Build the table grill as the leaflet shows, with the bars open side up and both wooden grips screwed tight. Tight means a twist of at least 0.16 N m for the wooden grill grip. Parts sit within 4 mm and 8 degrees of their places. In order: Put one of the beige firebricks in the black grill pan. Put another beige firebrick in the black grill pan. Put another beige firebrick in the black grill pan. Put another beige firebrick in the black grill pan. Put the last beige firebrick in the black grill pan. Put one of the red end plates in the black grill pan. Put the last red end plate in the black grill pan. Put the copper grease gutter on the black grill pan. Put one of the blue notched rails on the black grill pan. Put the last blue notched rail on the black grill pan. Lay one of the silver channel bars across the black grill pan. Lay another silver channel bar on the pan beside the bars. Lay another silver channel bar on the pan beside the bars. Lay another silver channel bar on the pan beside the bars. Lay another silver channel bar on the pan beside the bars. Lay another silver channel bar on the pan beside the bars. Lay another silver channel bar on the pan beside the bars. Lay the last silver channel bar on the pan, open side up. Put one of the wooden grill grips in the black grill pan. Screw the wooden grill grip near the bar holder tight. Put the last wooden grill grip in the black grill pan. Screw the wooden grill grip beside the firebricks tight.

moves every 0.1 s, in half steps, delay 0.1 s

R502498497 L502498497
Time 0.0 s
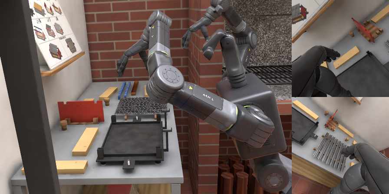C518 R556550589500600500401500511096t515488623i521606624m504606625r487607622l472604602e628551625 L483565529500600500599500489096t515512623i521394624m504394625r487393622l472396602e508559460

B500504500
B499513500
L502498494 B498526500
B498539500
B497549500
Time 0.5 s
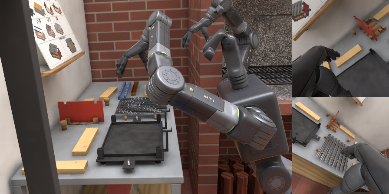C518 R556550579500600500401500511096t515488623i521606624m504606625r487607622l472604602e627550614 L483565520500600499599500489096t515512623i521394624m504394625r487393622l472396602e508559449

B496556500
B496561500
B496562499
B496559499
B497556500
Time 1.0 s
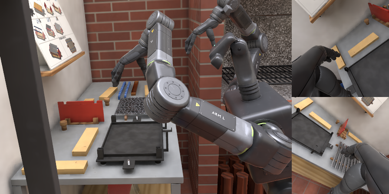C518 R554550545500600500401500511096t515488623i521606624m504606625r487607622l472604602e626551582 L482565486500600500599500489096t515512623i521394624m504394625r487393622l472396602e506559417

B497548500
B498538500
B498527500
B499514500
hold
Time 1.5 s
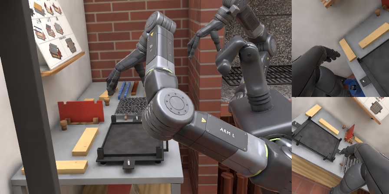C518 R553550526500600500401500511096t515488623i521606624m504606625r487607622l472604602e625551563 L481565467500600500599500489096t515512623i521394624m504394625r487393622l472396602e505559399

hold
hold
hold
hold
hold
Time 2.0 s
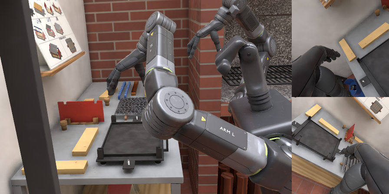C518 R554550527500600500401500511096t515488623i521606624m504606625r487607622l472604602e625551564 L481565468500600500599500489096t515512623i521394624m504394625r487393622l472396602e505559399

R502500501
R504502509499502502500
R505504515497506505500
R506506520496508507500
R506512528495510508500
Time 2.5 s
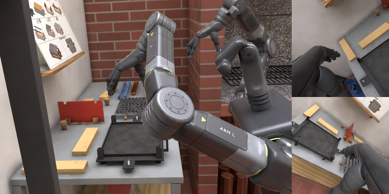C518 R554551530498600498401498513096t515488623i521606624m504606625r487607622l472604602e625553565 L481565468500600500599500489096t515512623i521394624m504394625r487393622l472396602e505559399

R505516534492510509500
R503522540490512512500
R501526543489514514500e504562535
R497530543489514514500
R490532539489512514500
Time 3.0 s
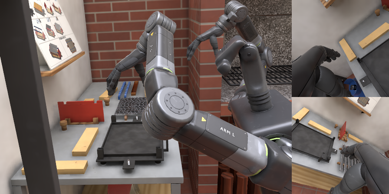C518 R553557540486599490404489525096t515488623i521606624m504606625r487607622l472604602e626568574 L481565468500600500599500489096t515512623i521394624m504394625r487393622l472396602e505559399

R483534534489510514500
R476536527489510517500
R469536519491508518500
R461532506492506521500
R455526493493502522500
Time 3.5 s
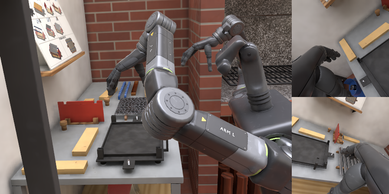C518 R546567547471594482408478534096t515488623i521606624m504606625r487607622l472604602e616587585 L481565468500600500599500489096t515512623i521394624m504394625r487393622l472396602e505559399

R445514482495500523500
R430492480488494523500e422532522
R415472484480490520500e419522515
R404464487479488518500e417514512
R400474489488488511500e427502506 Le503498502
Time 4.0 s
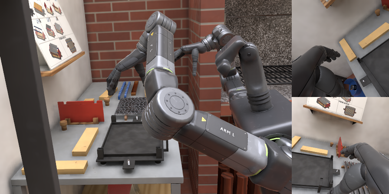C518 R527565543456584468412466532096t515488623i521606624m504606625r487607622l472604602e595595590 L481565468500600500599500489096t515512623i521394624m504394625r487393622l472396602e505559399

R404494491507488507500e437498503
R410516493527490503500e449492499 Le502500501
R415530496538490500500e456488498
R421534495542490501500e457484497
R424534492543490499500e460482496
